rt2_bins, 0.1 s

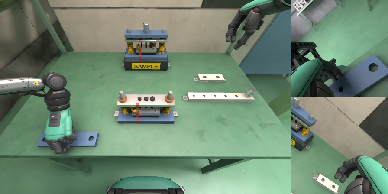R 524 -289 267, 0 1 -100, 100 -2 0, 30, tips 15 25 125, 23 69 125, 6 69 125, -10 40 66, -22 39 59. L 295 287 16, 0 0 -100, 100 0 0, 43, tips 15 -17 124, 24 -76 125, 6 -76 125, -10 -40 63, -21 -39 57. Base. Head 0 44. Camera 137 0 465, 62 0 -78, 0 -100 0

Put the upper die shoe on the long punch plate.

0 128 128 128 128 128 128 176 128 128 128 128 128 128 128 128 128 128 128 128 128 128 128 128 127 134 128 128 128 179 128 128 128 128 128 128 128 128 128 128 128 128 128 128 127 128 128 128 128 128
